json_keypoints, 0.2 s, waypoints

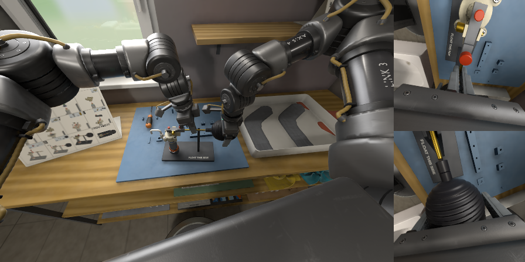R 433 -230 971, 17 -5 -98, 94 -29 17, 95. L 462 -105 1002, -7 -24 -97, 96 -28 0, 4. Base. Head -16 50. Camera 126 -22 1400, 62 -18 -76, -28 -96 0
{"right": {"points": [413.2, -224.3, 1089.6, 379.0, -213.6, 961.5, 487.3, -246.4, 981.4]}, "left": {"points": [470.3, -76.7, 1118.6, 473.4, -108.8, 1002.3, 450.0, -101.9, 1002.4]}, "base": [0.0, 0.0, 0.000], "head": [-0.280, 0.865]}

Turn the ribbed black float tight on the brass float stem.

{"right": {"points": [410.3, -222.6, 1121.5, 375.5, -211.6, 993.5, 484.0, -244.6, 1012.9]}, "left": {"points": [469.9, -75.9, 1119.5, 470.9, -107.8, 1003.5, 451.8, -102.1, 1003.4]}, "head": [-0.270, 0.865]}
